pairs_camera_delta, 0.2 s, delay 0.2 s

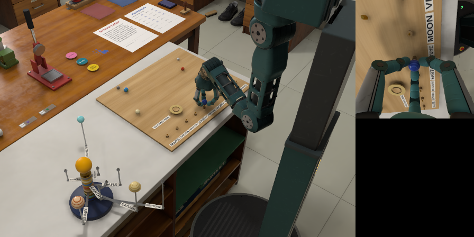R 115 -72 1707, -2 73 69, 15 68 -72, 20, tips 0 -19 152, 16 9 151, -15 9 152. Base. Camera 1167, 2 -73 -69

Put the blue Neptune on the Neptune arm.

position x=-52 y=-23 z=-55 rotation rx=+0.3 ry=-7.6 rz=-7.2 grip=-15 thumb thumb_x=+0 thumb_y=+6 thumb_z=-2 index index_x=-7 index_y=-4 index_z=-3 middle middle_x=+8 middle_y=-4 middle_z=-3 | base forward=+0 left=+0 turn_left=+0.0
